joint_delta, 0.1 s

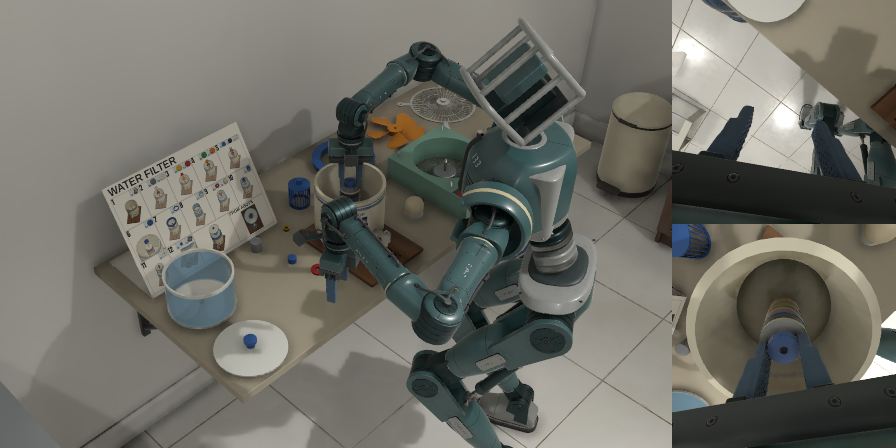R joints 106 12 -96 88 -74 87 -38, 445 11 912, 0 1 -100, -93 -38 0, 30. L joints 96 87 -79 119 99 -104 33, 339 398 925, 1 0 -100, 0 -100 0, 64. Torso joints 271. Base. Camera -133 1730 2297, 26 -72 -64, -94 -34 0

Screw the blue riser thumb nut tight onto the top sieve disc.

R516500479501519485774494 L500500500501500500501500 B500500500
